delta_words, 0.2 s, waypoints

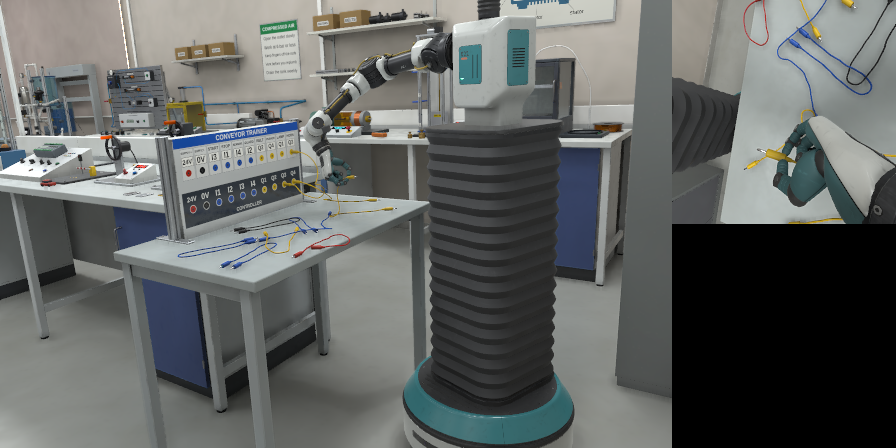R 32 351 2037, 84 54 6, -42 71 -56, 1, tips 18 35 106, 19 57 107, 6 45 63, -10 43 56, -22 42 51. Base. Camera 1256, -1 25 97, 100 6 0

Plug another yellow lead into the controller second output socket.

R left 15 down 7 near 12 tipaway 3 cw 10 tipleft 1 close 1t501504498i501496498m500500500r500500500l500500500 B500500500
